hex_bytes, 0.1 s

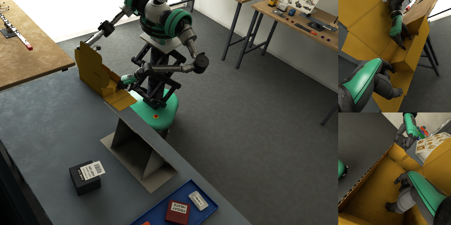R -324 1242 1507, 0 100 0, 72 -1 -69, 41, tips 16 8 124, 15 86 125, 6 43 74, -10 41 66, -21 39 59. L -136 1216 1417, -18 98 -2, 98 18 10, 32, tips 15 -14 125, 15 -79 125, 6 -43 74, -10 -40 66, -22 -39 59. Base. Camera 2059, 9 70 71, 99 -12 0

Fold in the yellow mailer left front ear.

800800800800800800B8A80180D7FE8008008008008008008008008008008008008287938137EE8278D1A9D800800800800800800800800800800800800800800800800800800
